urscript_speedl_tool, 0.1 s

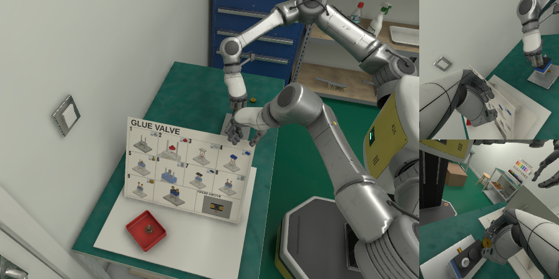R 126 804 832, 0 100 1, 20 1 -98, 16, tips 15 32 135, 26 65 136, 7 64 135, -12 46 60. L 117 645 546, 0 100 0, 86 0 -52, 24, tips 15 -30 134, 25 -71 135, 6 -71 135, -11 -72 131. Base. Camera 963, 2 77 64, 100 -2 0

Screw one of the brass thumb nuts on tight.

speedl(in_tool([-0.001, -0.006, 0.001, -0.02, -0.02, 1.08]), a=5) # right
rq_move(251) # right
set_thumb([0.000, 0.000, 0.000]) # right
set_index([0.000, 0.000, 0.000]) # right
set_middle([0.000, 0.000, 0.000]) # right
set_ring([0.000, 0.000, 0.000]) # right
speedl(in_tool([0.006, 0.000, -0.002, 0.00, 0.00, 0.00]), a=5) # left
rq_move(196) # left
set_thumb([0.000, 0.000, 0.000]) # left
set_index([0.000, 0.000, 0.000]) # left
set_middle([0.000, 0.000, 0.000]) # left
set_ring([0.000, 0.000, 0.000]) # left
set_base([0.000, 0.000, 0.00])
